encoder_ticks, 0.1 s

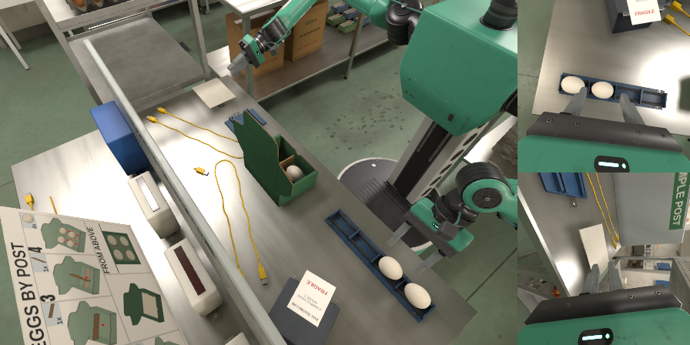R joints 62 94 -72 117 -141 24 -36, 598 -507 86, 90 7 -42, 42 3 91, 17. L joints 98 64 -90 119 -107 82 62, 582 313 101, 44 4 -90, 9 -100 0, 63. Torso joints 551. Base. Camera 967 360 726, -28 -52 -81, -87 49 -2
2753,3116,1228,3381,443,2318,1641,17,3157,2773,1029,3405,834,2978,2754,63,551,0,0,2048

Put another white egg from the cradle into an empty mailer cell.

2753,3116,1228,3381,443,2319,1641,18,3148,2772,1026,3404,824,2970,2756,63,551,0,0,2048
